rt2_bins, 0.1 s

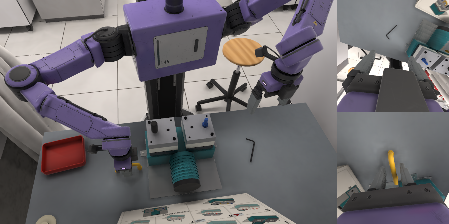R 428 -291 39, 0 0 -100, -99 17 0, 39. L 458 154 263, 0 0 -100, 0 -100 0, 94. Base. Camera 770 -243 807, -56 17 -81, 30 95 -1

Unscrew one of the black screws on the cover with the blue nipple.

0 128 128 133 128 128 128 148 128 125 127 128 128 112 109 128 128 128
